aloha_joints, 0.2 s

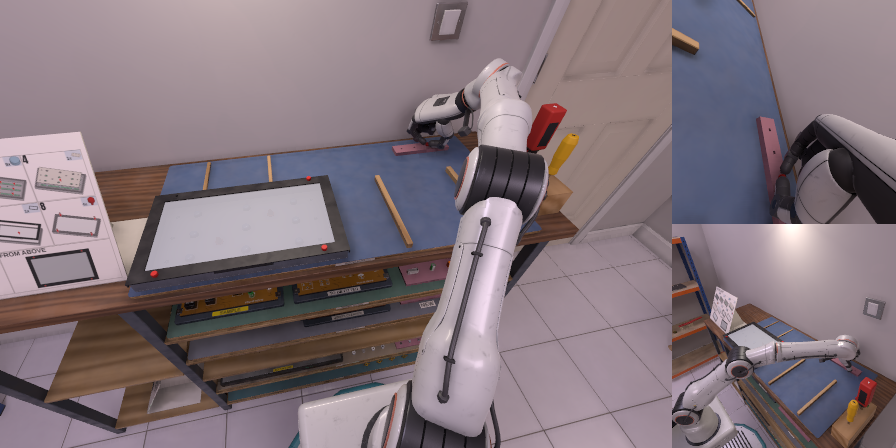R joints 32 46 50 20 70 -114, 800 -321 27, 27 -22 -94, 72 69 4, 0, tips 25 52 154, 26 79 157, 9 63 92, -14 59 82, -31 59 74. Torso joints 320. Base. Head -11 46. Camera 21 139 538, 68 -14 -72, -20 -98 0
[0.561, 0.799, 0.879, 0.341, 1.230, -1.997, 0.00, 0.025, 0.052, 0.154, 0.026, 0.079, 0.157, 0.009, 0.063, 0.092, -0.014, 0.059, 0.082, -0.031, 0.059, 0.074, 0.320, 0.000, 0.000, 0.000, -0.200, 0.801]

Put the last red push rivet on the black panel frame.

[0.562, 0.798, 0.860, 0.328, 1.248, -1.990, 0.00, 0.025, 0.054, 0.153, 0.026, 0.076, 0.155, 0.009, 0.063, 0.094, -0.014, 0.059, 0.083, -0.030, 0.058, 0.075, 0.320, 0.000, 0.000, 0.000, -0.199, 0.800]
